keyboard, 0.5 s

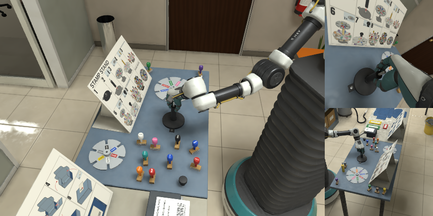R 42 794 794, -3 100 2, -54 -3 84, 17, tips 14 30 124, 24 63 125, 6 63 125, -10 43 55, -22 42 51. Base. Camera 888, -1 71 71, 100 1 0

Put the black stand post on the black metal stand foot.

> f1 k1 q5 z4 thumb -3 -23 7 index 3 17 5 middle 0 13 4
